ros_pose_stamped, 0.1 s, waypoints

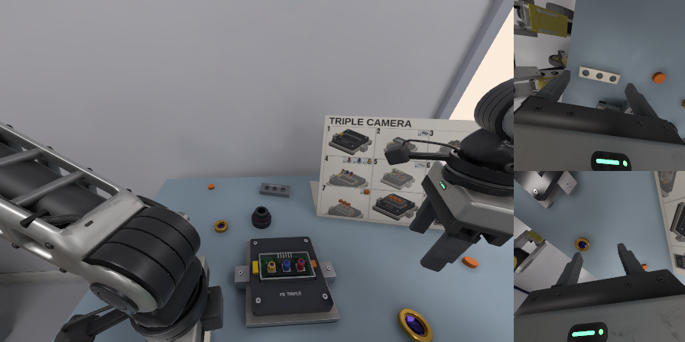R 275 -304 142, 1 0 -100, 83 -55 1, 64. L 225 64 45, 0 -1 -100, 100 3 0, 100. Base. Camera 129 -11 385, 85 -10 -52, -12 -99 0
right_pose: {position: {x: 0.2746, y: -0.3042, z: 0.1416}, orientation: {x: 0.881, y: 0.473, z: 0.002, w: 0.002}}
right_gripper: {position: 0.0641}
left_pose: {position: {x: 0.2248, y: 0.0642, z: 0.0448}, orientation: {x: 0.697, y: 0.717, z: -0.001, w: 0.002}}
left_gripper: {position: 0.1000}
base: {forward: 0.0000, left: 0.0000, turn_left: 0.000}

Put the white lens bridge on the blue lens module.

right_pose: {position: {x: 0.2746, y: -0.3042, z: 0.1417}, orientation: {x: 0.885, y: 0.466, z: 0.003, w: 0.002}}
left_pose: {position: {x: 0.2248, y: 0.0642, z: 0.0252}, orientation: {x: 0.697, y: 0.717, z: 0.000, w: 0.001}}
base: {forward: 0.0004, left: 0.0000, turn_left: 0.000}
